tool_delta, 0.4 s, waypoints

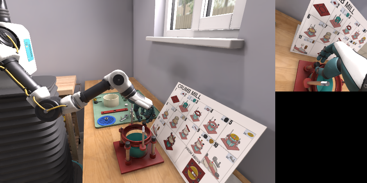R 32 359 581, 3 100 -2, 100 -3 -4, 19, tips 14 28 124, 23 62 125, 6 62 125, -10 43 56, -22 42 51. Base. Camera 490, 0 36 93, 100 -1 0

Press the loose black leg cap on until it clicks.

R500499498499499500501t501501500i500501500m500502500r500498506l501498505 B500500500
